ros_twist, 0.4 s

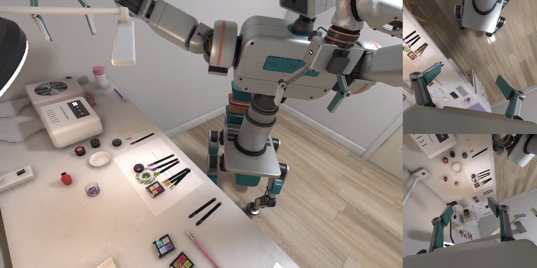R 358 -691 433, 35 35 -87, -57 82 10, 98. L 418 -32 335, 0 0 -100, 0 100 0, 144. Camera 923 -325 633, -75 3 -66, -7 99 11

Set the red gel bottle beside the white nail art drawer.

right_twist: {linear: {x: 0.118, y: 0.026, z: -0.199}, angular: {x: 0.17, y: -0.08, z: 0.14}}
right_gripper: {position: 0.084}
left_twist: {linear: {x: 0.000, y: 0.000, z: 0.000}, angular: {x: 0.00, y: 0.00, z: 0.00}}
left_gripper: {position: 0.144}
